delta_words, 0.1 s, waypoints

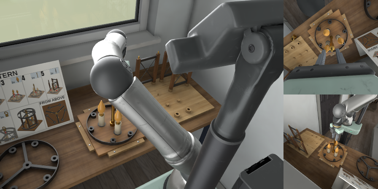R -46 709 820, 0 100 0, -100 0 -10, 34. Camera 1719, 6 67 74, 100 -10 0

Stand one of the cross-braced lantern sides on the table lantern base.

R right 35 up 19 away 47 tipaway 1 ccw 9 tipright 3 close 3
